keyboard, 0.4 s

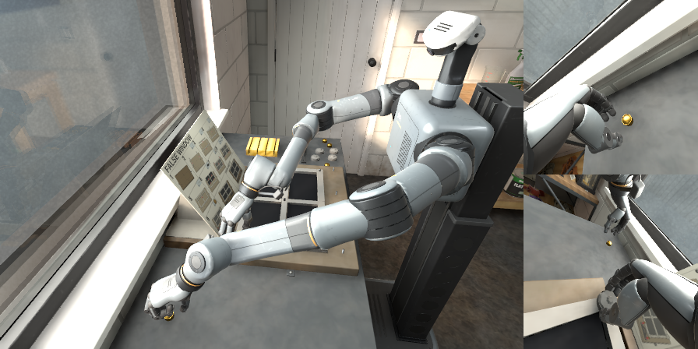R -83 688 662, -1 100 -1, -77 -2 -64, 32, tips 15 21 123, 26 69 125, 6 70 125, -14 43 57. L -228 690 421, -2 100 0, 99 2 13, 33, tips 17 -22 123, 26 -72 125, 6 -71 125, -13 -40 67. Base. Camera 718, -1 57 82, 100 1 0

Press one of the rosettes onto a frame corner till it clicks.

R> f3 s1 x13 thumb -1 -13 4 index 1 5 1 middle 0 6 2 ring 0 -1 3
